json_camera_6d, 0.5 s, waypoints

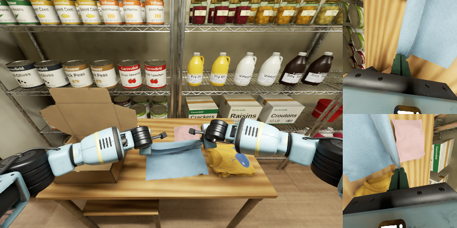R 168 138 709, -5 35 94, -7 -94 34, 2. L -121 161 686, -4 35 94, 7 94 -35, 2. Base. Head 0 36. Camera 1451, 0 -81 -59
{"right": {"position": [0.168, 0.138, 0.709], "rotation": [-0.996, 0.047, -0.070, -0.068, -0.937, 0.344], "gripper": 0.002}, "left": {"position": [-0.121, 0.161, 0.686], "rotation": [0.997, -0.048, 0.065, 0.067, 0.936, -0.345], "gripper": 0.002}, "base": [0.000, 0.000, 0.000], "head": [0.001, 0.626]}

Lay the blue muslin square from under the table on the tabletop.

{"right": {"position": [0.175, 0.230, 0.701], "rotation": [-0.996, 0.056, -0.072, -0.087, -0.815, 0.572], "gripper": 0.002}, "left": {"position": [-0.113, 0.259, 0.669], "rotation": [0.996, -0.049, 0.071, 0.081, 0.813, -0.576], "gripper": 0.003}, "base": [0.000, 0.000, 0.000], "head": [0.001, 0.625]}
